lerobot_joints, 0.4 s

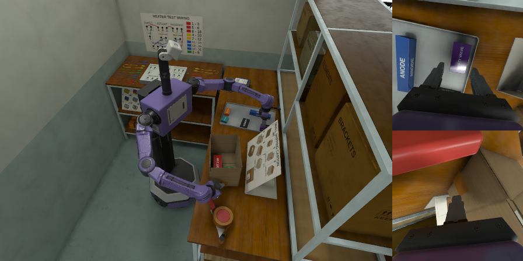R joints 71 48 105 64 -26 -81 -39, 631 -219 81, 12 80 -59, -91 33 25, 0. L joints 74 55 112 70 -69 -110 -114, 605 434 80, 9 3 -99, 32 -95 0, 63. Torso joints 788. Base. Camera 927 -859 1276, -42 56 -72, 81 59 -1
{"right_j1.pos": 70.8, "right_j2.pos": 47.9, "right_j3.pos": 105.1, "right_j4.pos": 63.8, "right_j5.pos": -25.7, "right_j6.pos": -80.6, "right_j7.pos": -38.8, "right_grip.pos": 0, "left_j1.pos": 74.4, "left_j2.pos": 55.5, "left_j3.pos": 111.6, "left_j4.pos": 69.8, "left_j5.pos": -69.0, "left_j6.pos": -109.6, "left_j7.pos": -113.7, "left_grip.pos": 66, "t1.pos": 788.4, "forward.pos": 0.0, "left.pos": 0.0, "turn_left.pos": 0.0}

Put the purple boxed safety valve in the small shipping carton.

{"right_j1.pos": 70.8, "right_j2.pos": 47.9, "right_j3.pos": 105.1, "right_j4.pos": 63.9, "right_j5.pos": -25.7, "right_j6.pos": -80.6, "right_j7.pos": -38.8, "right_grip.pos": 0, "left_j1.pos": 69.6, "left_j2.pos": 55.0, "left_j3.pos": 113.0, "left_j4.pos": 69.4, "left_j5.pos": -73.1, "left_j6.pos": -104.6, "left_j7.pos": -116.4, "left_grip.pos": 66, "t1.pos": 788.3, "forward.pos": 0.0, "left.pos": 0.0, "turn_left.pos": 0.0}
